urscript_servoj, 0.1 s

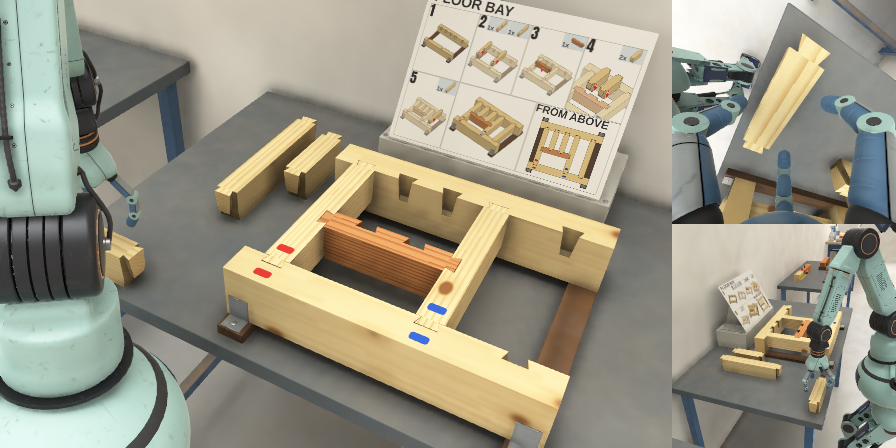R joints -42 17 135 -13 22 56, 234 227 101, 0 0 -100, 100 -3 0, 91, tips 0 -54 147, 47 27 146, -47 27 147. Torso joints 281. Base. Camera -373 -542 823, 69 36 -62, 48 -88 3
servoj([-0.7348, 0.2957, 2.3641, -0.2341, 0.3912, 0.9821])
rq_move(91)
set_thumb([0.000, -0.054, 0.147])
set_index([0.047, 0.027, 0.146])
set_middle([-0.047, 0.027, 0.147])
set_torso([0.281])
set_base([0.000, 0.000, 0.0000])

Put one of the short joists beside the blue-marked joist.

servoj([-0.7293, 0.3535, 2.3689, -0.2745, 0.3297, 1.0194])
rq_move(90)
set_middle([-0.046, 0.027, 0.147])
set_base([0.000, 0.000, -0.0001])
